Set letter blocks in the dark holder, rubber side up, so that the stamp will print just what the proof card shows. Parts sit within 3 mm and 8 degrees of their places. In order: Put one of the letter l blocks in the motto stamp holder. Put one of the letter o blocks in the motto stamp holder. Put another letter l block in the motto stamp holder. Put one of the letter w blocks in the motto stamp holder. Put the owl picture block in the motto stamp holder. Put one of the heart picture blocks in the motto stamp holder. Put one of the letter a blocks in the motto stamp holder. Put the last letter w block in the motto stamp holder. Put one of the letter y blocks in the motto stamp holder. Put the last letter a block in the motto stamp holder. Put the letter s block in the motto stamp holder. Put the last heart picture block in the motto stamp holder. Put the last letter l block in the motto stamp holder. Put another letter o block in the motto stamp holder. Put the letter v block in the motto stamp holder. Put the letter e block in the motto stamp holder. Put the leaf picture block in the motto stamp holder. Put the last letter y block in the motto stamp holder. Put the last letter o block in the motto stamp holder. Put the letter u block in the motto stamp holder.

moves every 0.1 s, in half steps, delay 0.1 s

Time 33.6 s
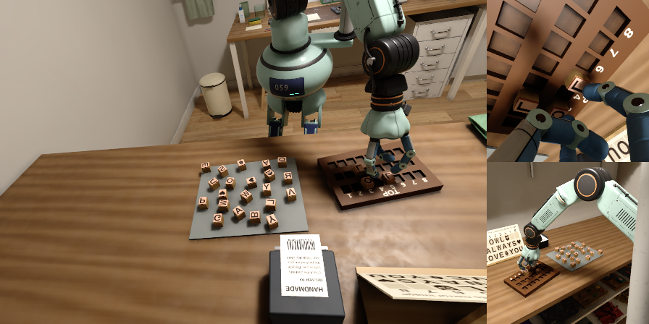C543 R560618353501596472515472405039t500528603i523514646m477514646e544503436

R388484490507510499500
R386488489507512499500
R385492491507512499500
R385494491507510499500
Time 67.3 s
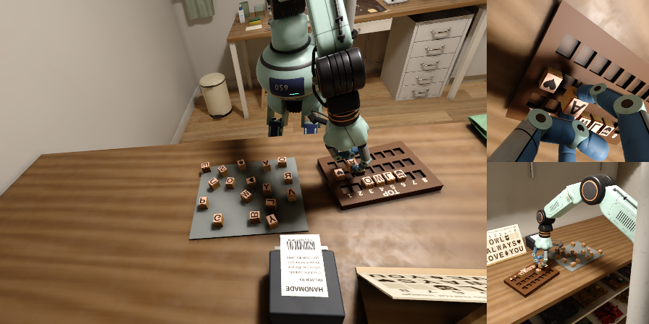C543 R544618358517598503598482513029t500528602i518509647m483509647e530511430

R497518501
R498516499
R501514498
R500514500
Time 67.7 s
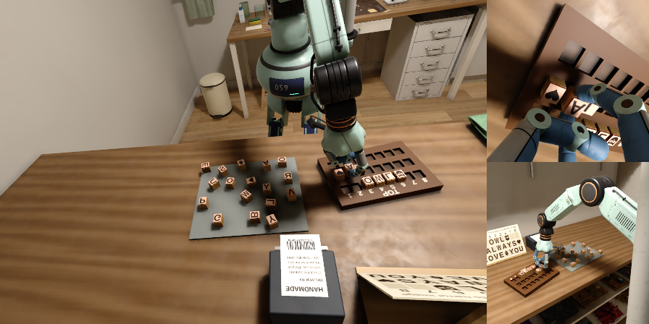C543 R544622359517598503598482513029t500528603i518509647m483509647e530513429

R500512500
R500508500
R500502500
hold
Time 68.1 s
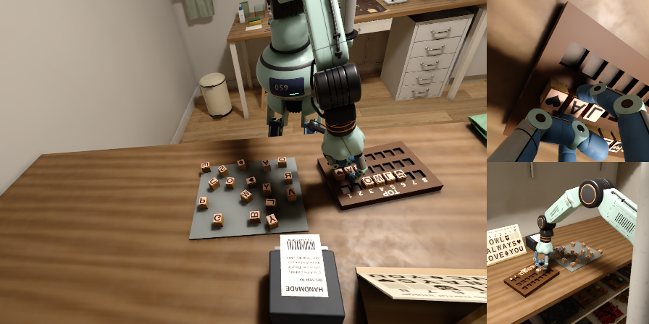C543 R544624358517598503598482513029t500528602i518509647m483509647e530514429

hold
Ri508505500m494504500
Ri510506499m490506500
Rm490505499
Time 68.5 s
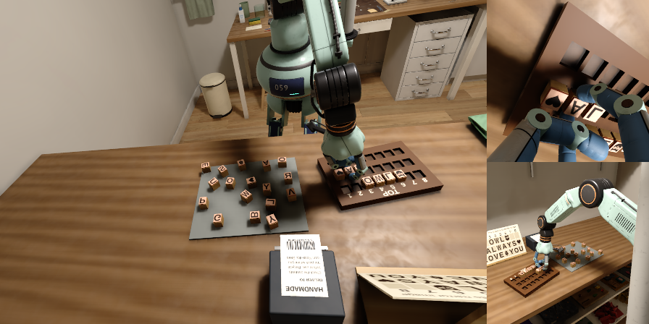C543 R544624358517598503598482513033t500528603i520511647m481510647e530514429

Ri507504500
Ri501501500m500501500
Ri498500500m503499500
Ri497499500
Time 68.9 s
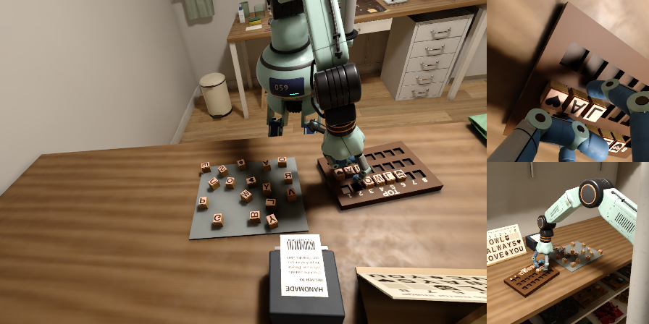C543 R544624358517598503598482513044t500528602i528515647m474514647e530514429

hold
hold
Rm501500500
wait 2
R500484500500502500500
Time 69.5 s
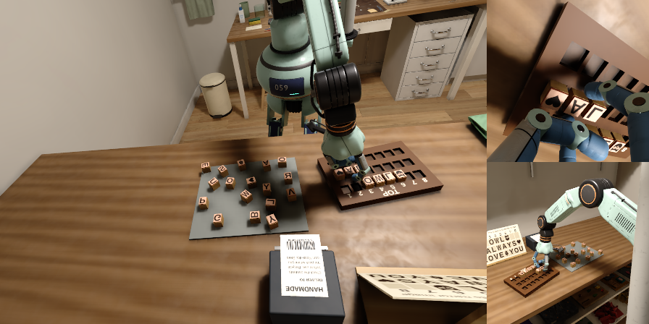C543 R544624358517598503598482513040t500528602i525514647m477513646e530514429

R494466499502510501500
R469462496505538503500
R442468493510568507500
R427478490514584509500
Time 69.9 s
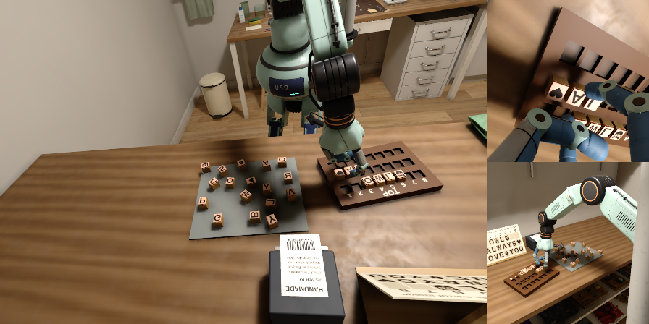C543 R539617358516599502598484492040t500528603i525514647m477513646e527510431

R422486488512588508500
R417490488511590510500
R416490490511592510500
R416492490509590509500
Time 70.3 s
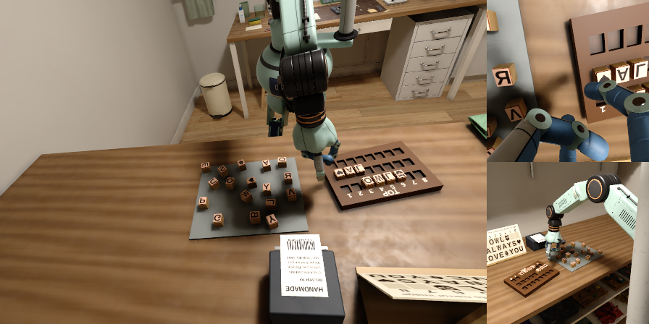C543 R521614356512599502572493431040t500528602i525514647m477513646e520511431

R416496490507590508500
R417496488507590510500
R417496488507590510500
R419498489503592508500
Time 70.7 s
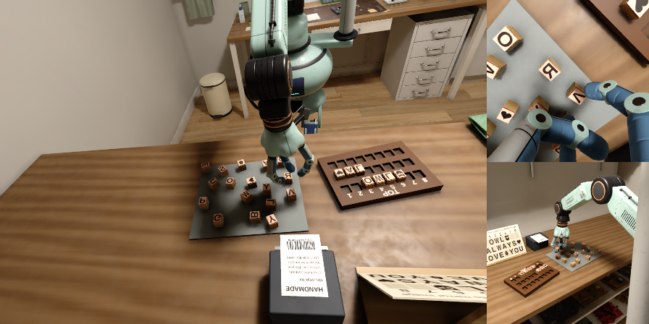C543 R505613354507600501519500402040t500528603i525514647m477513646e515513430

R419500489503590508500
R421502490501586507500
R427510490501582507500
R451514492500560504500
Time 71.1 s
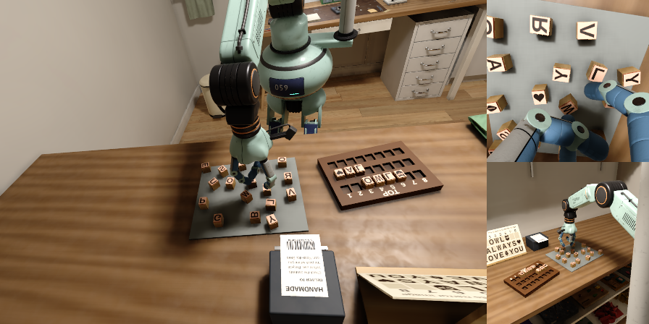C543 R484613351502600500446501416040t500528602i525514647m477513646e506521429

R473514496499536502500
R489508499499518502500
hold
hold
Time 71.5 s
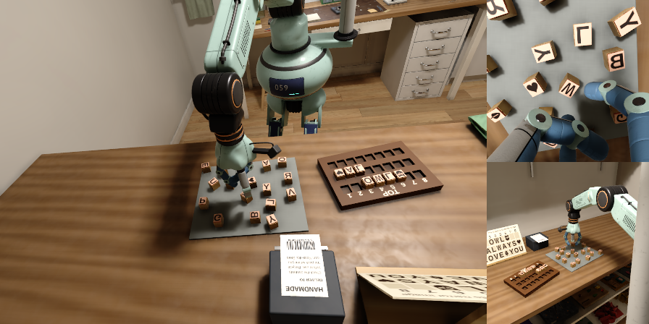C543 R479615351500600500427500432040t500528602i525514647m477513646e504523429

hold
hold
R504516506
R508530512
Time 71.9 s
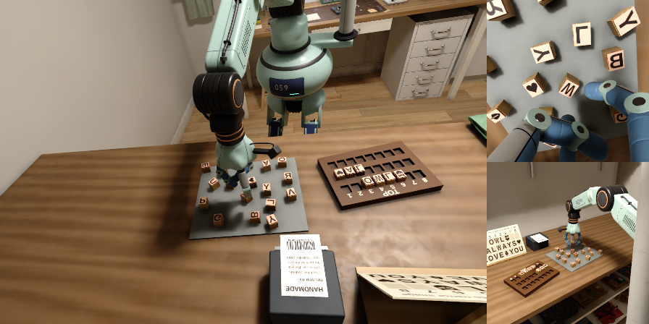C543 R479617351500600500427500432040t500528603i525514647m477513646e504523429

R507534510
R505530504
R501526503
R499522502
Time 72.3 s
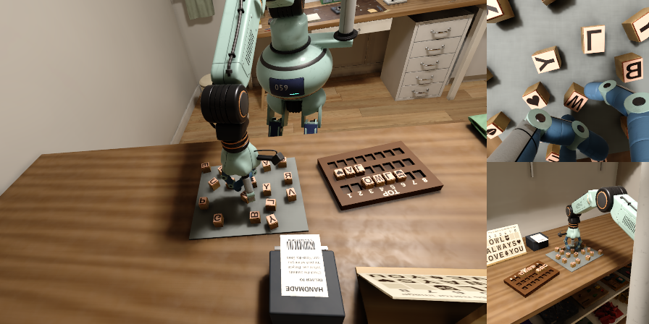C543 R480623353500600500427500431040t500528602i525514647m477513646e504525428

R500514500
hold
hold
hold
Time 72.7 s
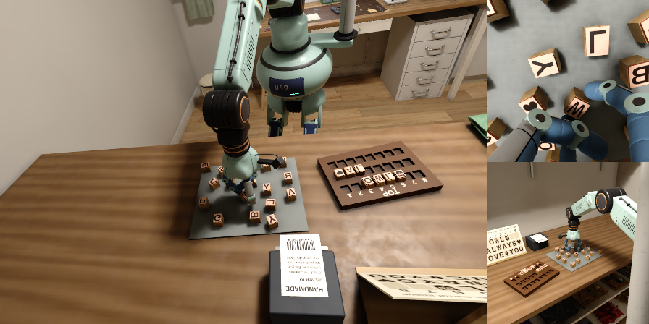C543 R480625353500600500427500431040t500528603i525514647m477513646e504526428

Ri492495500m506496500
hold
Ri493496500
Rm503499500
Ri495498499m504499500
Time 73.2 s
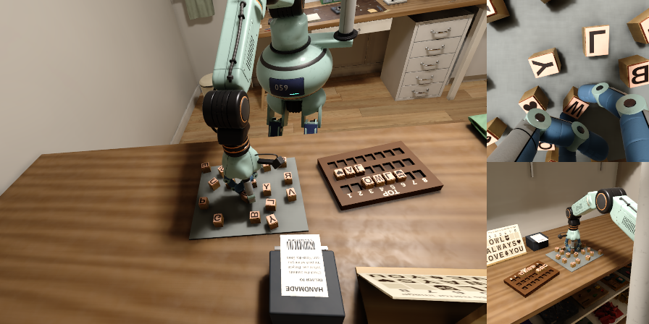C543 R480625353500600500427500432032t500528602i519510647m481510647e504526428

Ri493498498m506499499
Ri491498497m508499498
Ri490498496m509499497
Ri489498496m511499496
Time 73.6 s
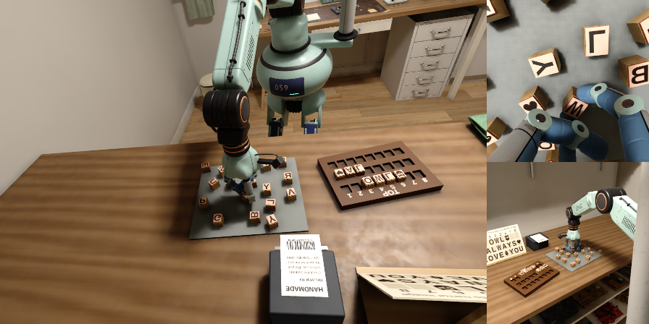C543 R480625353500600500427500431030t500528602i518509647m482510647e504526428

Ri488499495m512499495
hold
hold
R500482500
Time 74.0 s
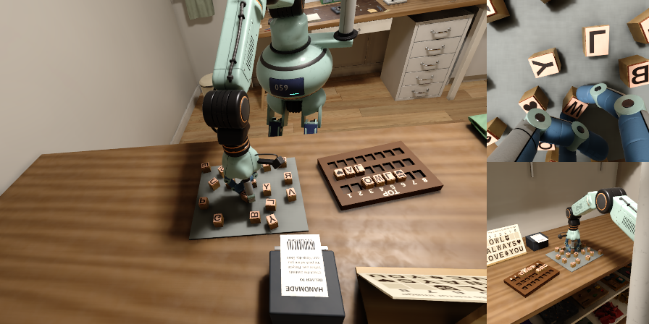C543 R480625353500600500427500431030t500528603i517509647m482510647e504526428

R505462503500496500500
R529450505500470500500
R557448506500440500500
R582460509500420500500
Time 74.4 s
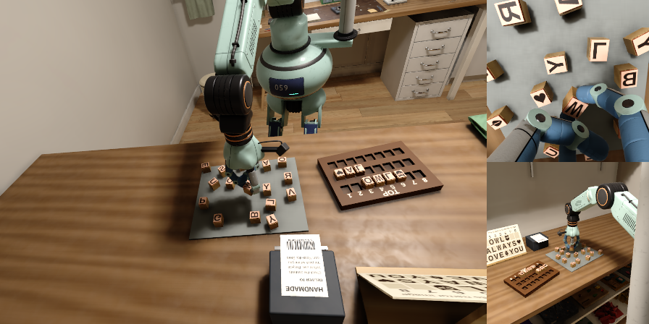C543 R485617353500600500439500421030t500528602i517509647m482510647e506520429

R596476512500410500500
R601486511500406500500
R602490512500406500500
R605494511500406500500
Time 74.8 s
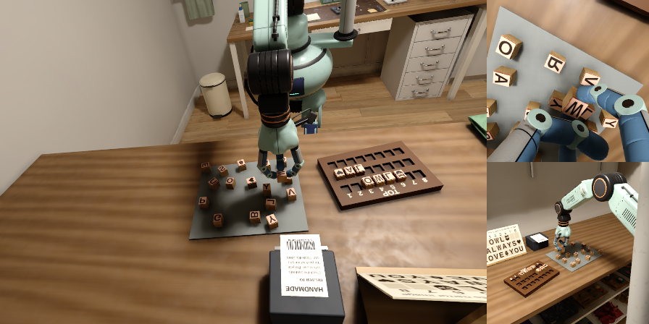C543 R509611356500600499513499401030t500528603i517509647m482510647e519508432

R603496510500408500500
R603496510498406499500
R602496512500406500500
R602500512499406502500
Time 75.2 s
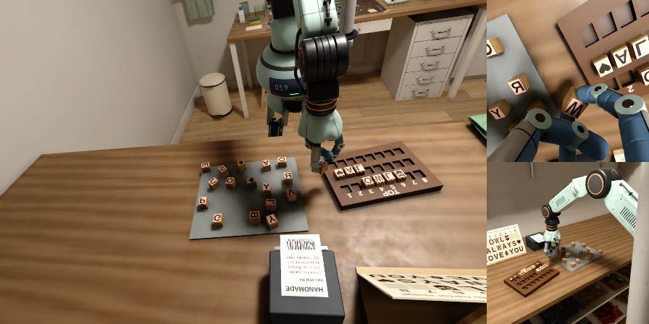C543 R529611358500600499568499427030t500528602i517509647m482510647e527505434

R603504510499406502500
R598510512500412500500
R587516512500418500500
R558522507500440500500
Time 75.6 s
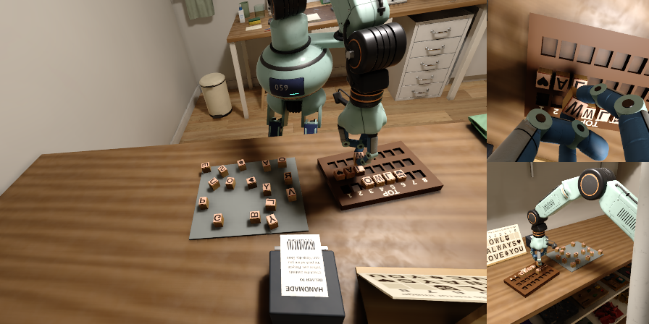C543 R551612360499600498599501488030t500528603i517509647m482510647e538504435

R528526502500468500500
R509518500501486498500
hold
hold
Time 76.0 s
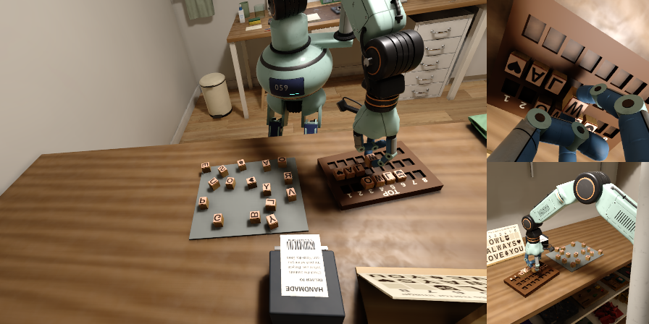C543 R557616360500600498599500511030t500528602i517509647m482510647e542507433

hold
R498510499498502499500
R498518499
R498520499499500497500
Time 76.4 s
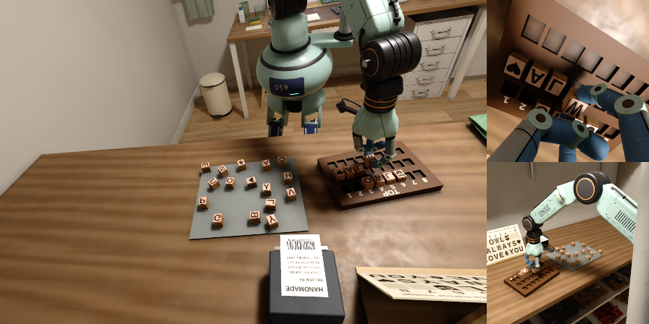C543 R557618360500600498599500510030t500528602i517509647m482510647e542508433

R500518500
R500516500
R500514500
R498512499
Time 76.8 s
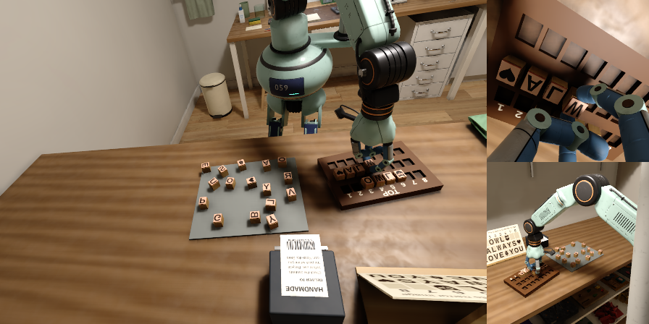C543 R557622360501600497599499511030t500528603i517509647m482510647e542509432

R498510499
R500506500
hold
hold
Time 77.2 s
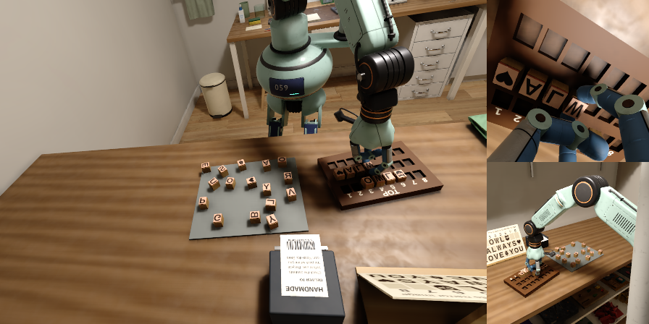C543 R557623360501600497599499511030t500528602i517509647m482510647e542510431

hold
Ri508504500m496502500
Ri510506499m493504500
Rm490505500
Ri507504500m495503500
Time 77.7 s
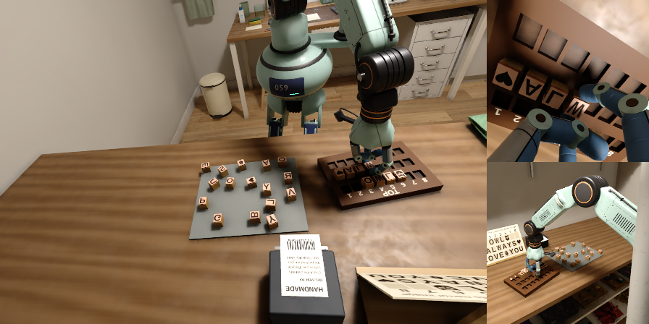C543 R557623360501600497599499511035t500528603i522512646m480511647e542510431

Ri501500501m496502501
Ri498499501m498501502
Rm499500503
Ri497499500m500499503
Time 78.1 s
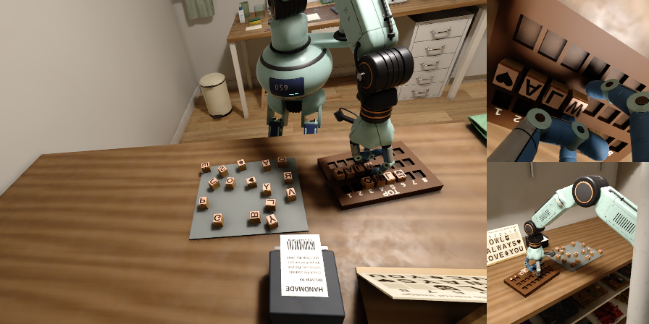C543 R557623361501600497599499511040t500528602i526514647m478513647e542510431

Rm501498502
Rm501498501
Rm501498499
Rm500499497
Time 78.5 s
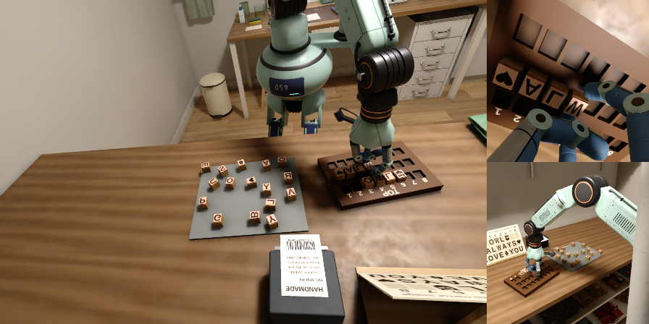C543 R557623360501600497599499511037t500528602i524514647m480511649e542510431

R500498500m497501497
R498482499499502502500m498502498
R489466495500508500500m499502500
R455462479497528497500i501500500
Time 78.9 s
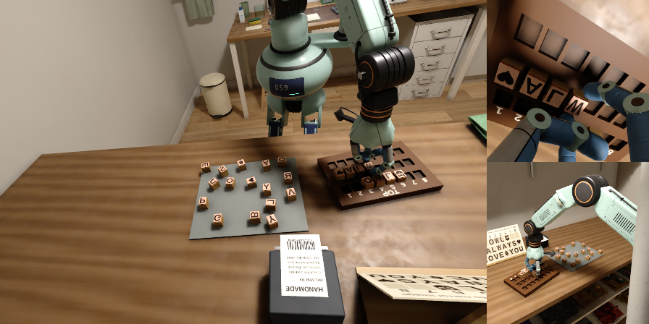C543 R556621360501600497600500509038t500528603i524514647m479511646e541508432

R417468461495550496500
R396478454495560496500
R389486450494562495500
R389492449493562492500
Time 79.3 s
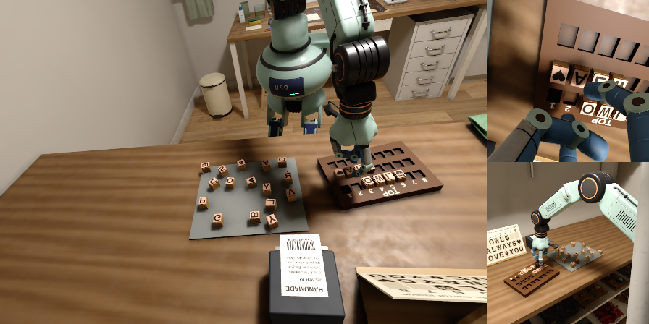C543 R541615353502600494597496478038t500528602i525514647m479512646e533508432

R388492448493562490500
R387494450495562491500
R388498448495562491500
R393502450494560489500
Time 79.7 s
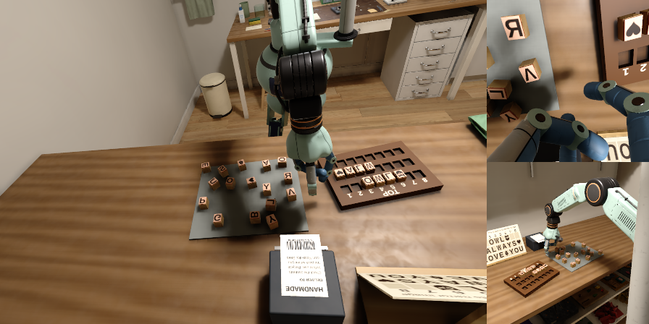C543 R513613341505599487572488432038t500528603i525514647m479512646e518518428

R402506454494556489500
R431514468496540494500
R460518481499526497500
R484510492499512497500
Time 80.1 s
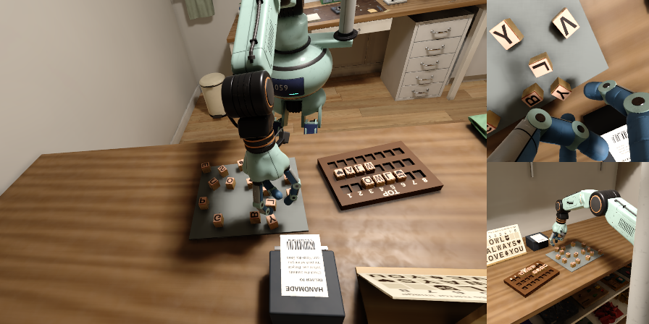C543 R495615333506598483542482411038t500528602i525514647m479512646e510531425

hold
R500500500
hold
hold
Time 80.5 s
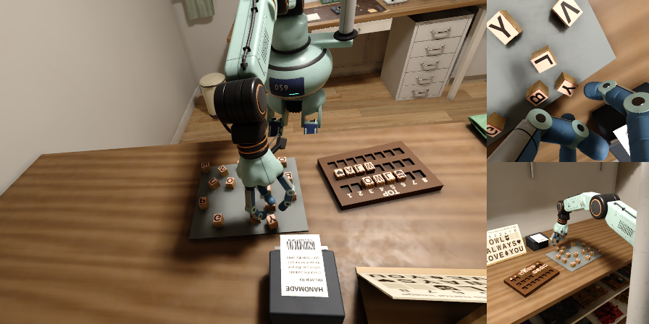C543 R493616332507598482539481410038t500528603i525514647m479512646e509531425

hold
R497514501
R492528503500502500500
R492534503
R496532500500502500500
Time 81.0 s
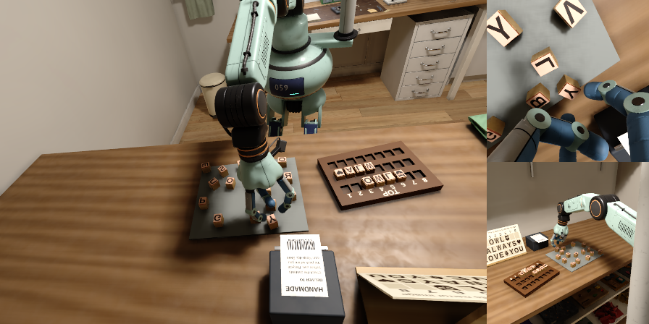C543 R492619332507598482538481410038t500528602i525514647m479512646e509533424

R500530500
R500524500
hold
R500504500
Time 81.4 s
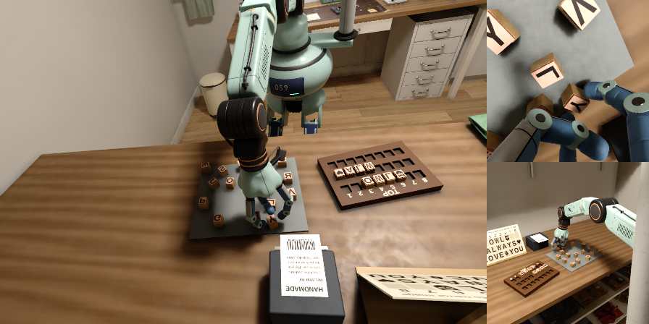C543 R492626332506598482537481409038t500528602i525514647m479512646e508537424

hold
hold
Ri492496500m506497500
Ri490495500
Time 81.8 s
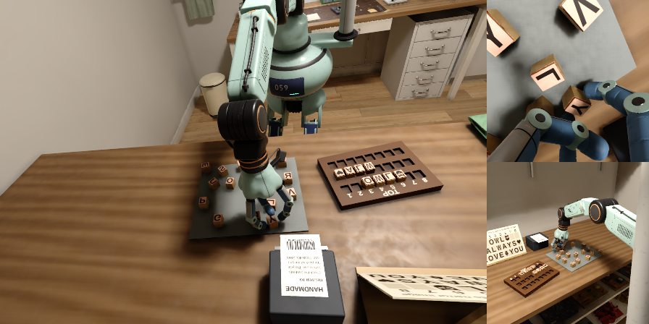C543 R492626332506598482537481409038t500528603i525514647m479512646e508537424

hold
Rm503498500
Ri496498499m503498500
Ri495498498m504498500
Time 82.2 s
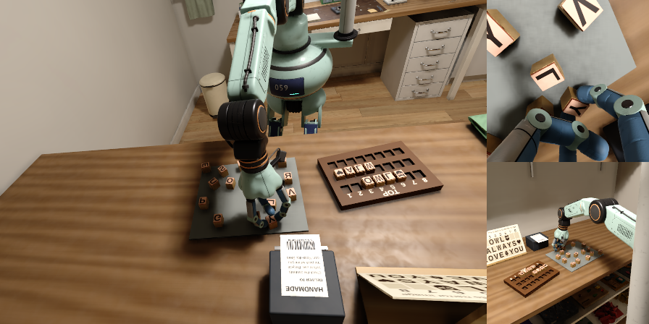C543 R492626332506598482537481409029t500528602i517509647m483509647e508537424

Ri493497497m506498499
Ri492497497m507498498
Ri491498497m508498497
Ri490499497m509498496
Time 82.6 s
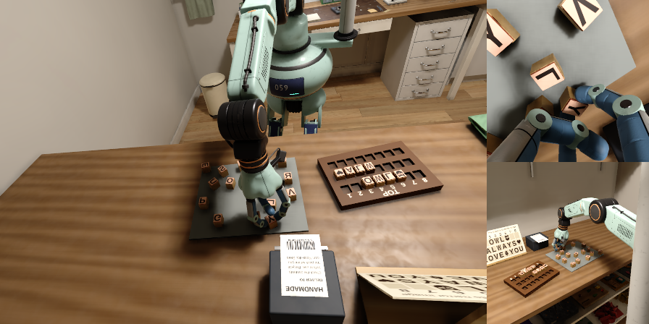C543 R492625332506598482537481409027t500528603i516508647m484508648e508537424

hold
hold
R500482500
R505464503
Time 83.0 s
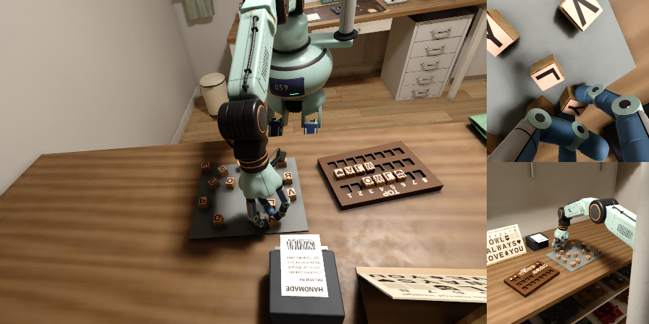C543 R492625332506598482537481409027t500528602i516508647m484508647e508536424

R529448513499504502500
R557444524499508502500
R583454534500510500500
R601474543502510501500
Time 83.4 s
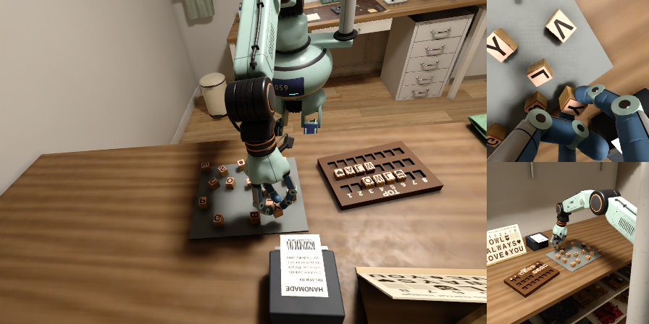C543 R498616335505598481535480408027t500528602i516508647m484508647e512524426

R607486545502512501500
R607490545500512500500
R606492547500512500500
R608494548500512500500
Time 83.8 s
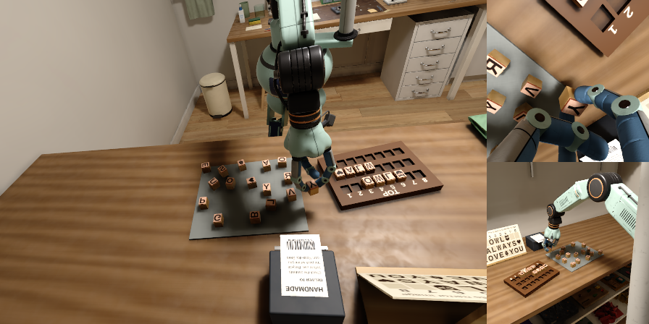C543 R524611345503598480526480405026t500528603i516508647m484508647e527505434

R609496546502510501500
R608498543502510501500
R608500543500512500500
R607504545500512500500
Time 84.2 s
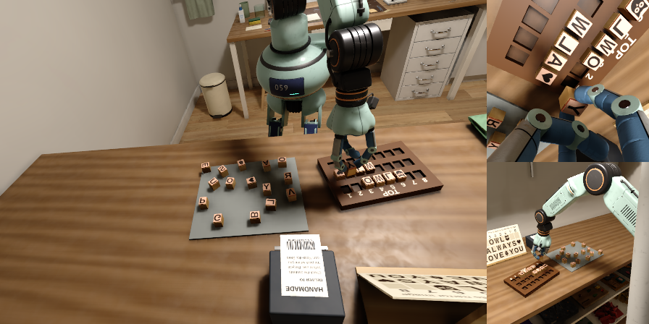C543 R545610354500598480519480404027t500528602i516508647m484508647e536500437

R603512544500512500500
R592520540500510500500
R561526526500506500500
R529526513500504500500
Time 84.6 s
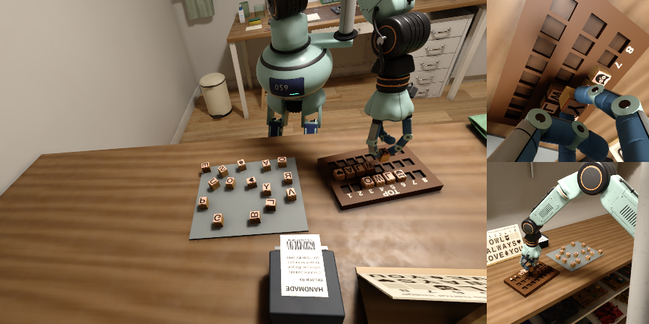C543 R568613363498598480510480403026t500528603i516508647m484508647e547498441

R509516504
hold
hold
hold
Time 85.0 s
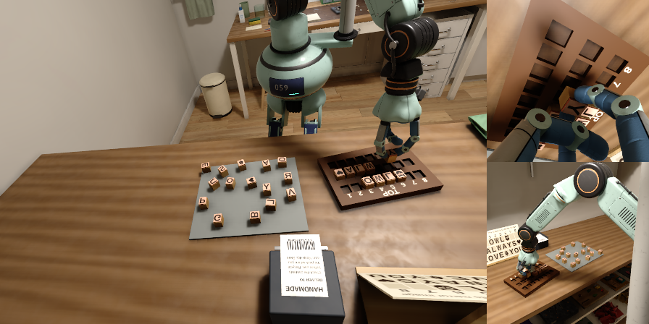C543 R572617365498598480509480402027t500528602i516508647m484508647e550499440

R502510496499496497500
R503520493498494495500
R503522495
R501518498
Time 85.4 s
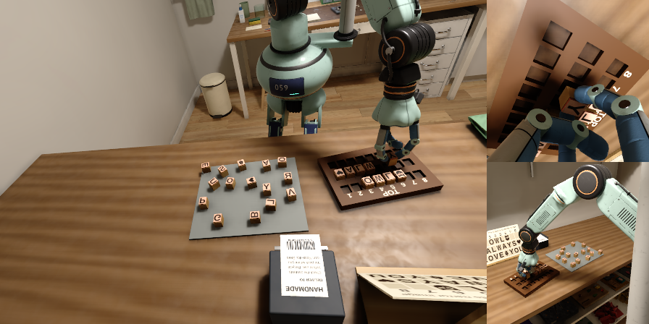C543 R572620364501598479511479403027t500528602i516508647m484508647e549501439

R500516500
R499514502
R499514502
R500512500
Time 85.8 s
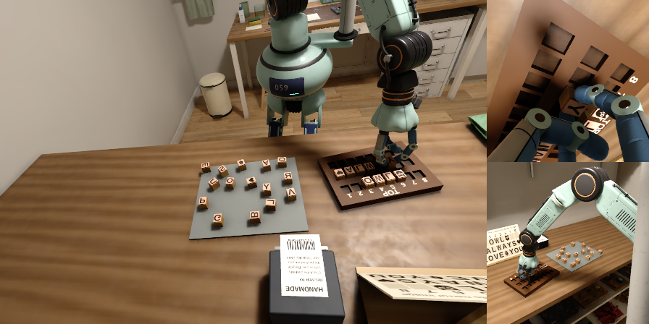C543 R572623364501598479511479403027t500528602i516508647m484508647e550502438

R500506500
hold
hold
Ri510506500m490506500
Ri508505499m492505499
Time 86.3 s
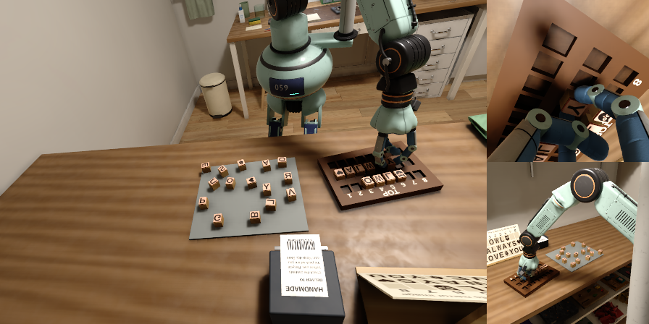C543 R572624364501598479511479403027t500528602i516508647m484508647e550503437

Ri508504498m492505498
Ri505503500m495503500
Ri501501501m499501501
Rm501500501
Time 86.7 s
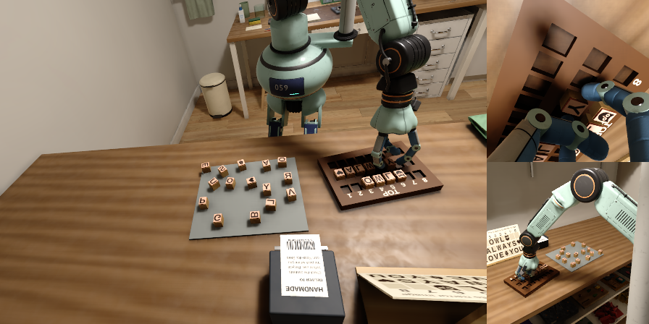C543 R572624364501598479511479403039t500528603i523512646m476513646e550503437

hold
Ri499500500
hold
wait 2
R500484500
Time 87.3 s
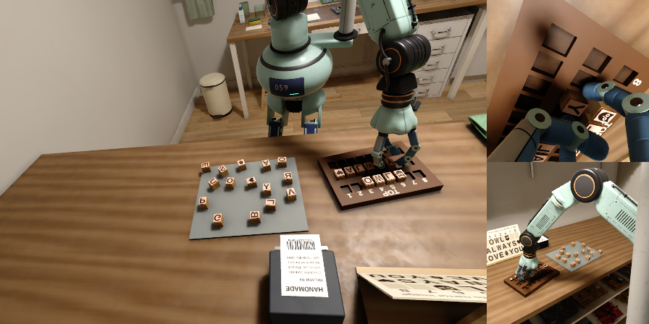C543 R572624364501598479511479403039t500528603i523513647m477513647e550503437

R493466501501506498500
R456462508504526495500
R414466513508548493500
R391474516510558489500
